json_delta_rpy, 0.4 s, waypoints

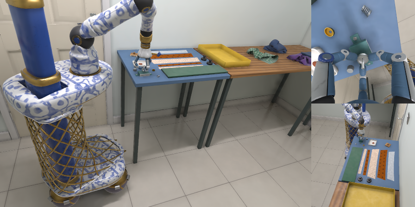R 437 -90 838, 0 -1 -100, -100 -4 0, 29, tips 0 -23 132, 19 11 133, -19 10 133. Base. Camera -520 -862 1404, 69 47 -56, 61 -79 10

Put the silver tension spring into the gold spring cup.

{"arm": {"position": {"x": 0.8, "y": -1.0, "z": 24.4}, "rotation": {"roll": 0.0, "pitch": 0.0, "yaw": -0.1}, "grip": 0.23, "thumb": {"thumb_x": 0.0, "thumb_y": -0.7, "thumb_z": 0.0}, "index": {"index_x": 2.0, "index_y": 1.8, "index_z": -0.1}, "middle": {"middle_x": -1.6, "middle_y": 2.0, "middle_z": 0.0}}, "base": {"forward": 0.2, "left": 0.0, "turn_left": 0.0}}
